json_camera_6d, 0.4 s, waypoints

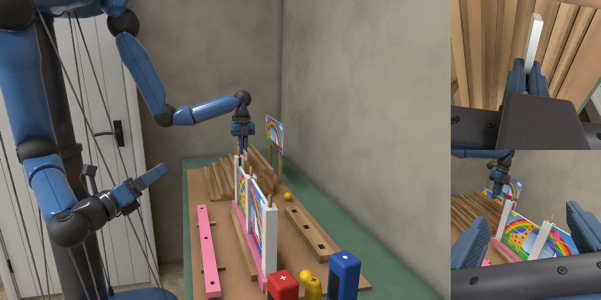R -187 64 741, 58 -43 69, 62 -31 -72, 94. L 77 3 1253, 4 96 29, -99 8 -13, 8. Base. Camera 581, -3 -96 -29
{"right": {"position": [-0.187, 0.064, 0.741], "rotation": [-0.528, -0.845, -0.084, 0.616, -0.313, -0.723], "gripper": 0.094}, "left": {"position": [0.077, 0.003, 1.253], "rotation": [0.147, 0.286, -0.947, -0.989, 0.077, -0.130], "gripper": 0.008}, "base": [0.000, 0.000, 0.000]}

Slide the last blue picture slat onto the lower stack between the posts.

{"right": {"position": [-0.187, 0.065, 0.740], "rotation": [-0.528, -0.845, -0.084, 0.616, -0.313, -0.723], "gripper": 0.094}, "left": {"position": [0.096, 0.011, 1.103], "rotation": [0.146, 0.281, -0.949, -0.989, 0.075, -0.130], "gripper": 0.000}, "base": [0.000, 0.000, 0.000]}
